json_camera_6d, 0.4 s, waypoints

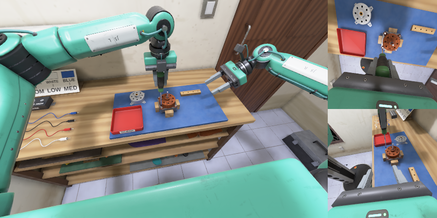R 209 -99 534, -80 48 35, -18 -76 63, 60. L -14 -112 505, 0 64 77, 99 -12 10, 29. Base. Head -10 50. Camera 548, 0 -64 -77
{"right": {"position": [0.209, -0.099, 0.534], "rotation": [-0.569, -0.441, -0.694, -0.177, -0.758, 0.627], "gripper": 0.060}, "left": {"position": [-0.014, -0.112, 0.505], "rotation": [-0.158, -0.757, 0.634, 0.987, -0.118, 0.105], "gripper": 0.029}, "base": [0.000, 0.000, 0.000], "head": [-0.175, 0.871]}

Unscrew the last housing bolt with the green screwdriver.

{"right": {"position": [0.210, -0.099, 0.533], "rotation": [-0.569, -0.441, -0.694, -0.176, -0.759, 0.627], "gripper": 0.020}, "left": {"position": [-0.014, -0.115, 0.502], "rotation": [-0.157, -0.757, 0.634, 0.988, -0.117, 0.104], "gripper": 0.000}, "base": [0.000, 0.000, 0.000], "head": [-0.174, 0.871]}
